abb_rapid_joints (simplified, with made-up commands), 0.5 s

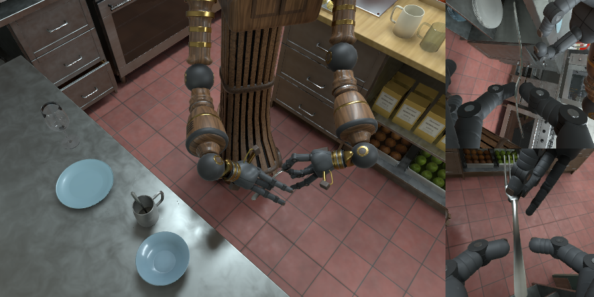R joints 31 10 64 61 -98 -25, 614 -145 102, -3 79 -62, 90 30 33, 20, tips 0 -20 129, 23 102 129, 0 17 130, -23 99 132. L joints 41 -10 40 -127 96 -109, 591 -74 105, -29 -84 -47, -26 -40 88, 0, tips 0 8 144, 23 -77 145, 0 -8 146, -23 -78 145. Torso joints 921. Camera 1099 -411 1041, -55 13 -82, 22 98 1
T_ROB_R: MoveAbsJ [31.0,9.8,63.8,60.7,-98.3,-24.9], v10, fine, tool0;
T_ROB_R: g_MoveTo 19.5;
T_ROB_R: Set_thumb [0.0,-20.0,128.6];
T_ROB_R: Set_index [23.0,102.1,129.2];
T_ROB_R: Set_middle [0.0,17.3,129.8];
T_ROB_R: Set_ring [-23.0,99.4,132.0];
T_ROB_L: MoveAbsJ [41.4,-10.4,40.5,-127.1,96.1,-108.7], v10, fine, tool0;
T_ROB_L: g_MoveTo 0.0;
T_ROB_L: Set_thumb [0.0,8.4,144.2];
T_ROB_L: Set_index [23.0,-77.4,144.9];
T_ROB_L: Set_middle [0.0,-7.9,145.6];
T_ROB_L: Set_ring [-23.0,-77.6,144.8];
Set_torso [921.1];

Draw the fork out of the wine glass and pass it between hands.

T_ROB_R: MoveAbsJ [30.9,7.9,61.3,58.6,-96.3,-26.7], v60, fine, tool0;
T_ROB_R: g_MoveTo 19.8;
T_ROB_R: Set_thumb [0.0,-19.8,129.4];
T_ROB_R: Set_index [23.0,103.2,129.2];
T_ROB_R: Set_middle [0.0,18.1,130.8];
T_ROB_R: Set_ring [-23.0,103.3,128.1];
T_ROB_L: MoveAbsJ [41.3,-10.4,40.7,-127.1,96.2,-108.6], v10, fine, tool0;
T_ROB_L: Set_thumb [0.0,-11.4,133.4];
T_ROB_L: Set_index [23.0,-77.5,144.8];
T_ROB_L: Set_middle [0.0,24.7,124.4];
T_ROB_L: Set_ring [-23.0,-77.7,144.8];
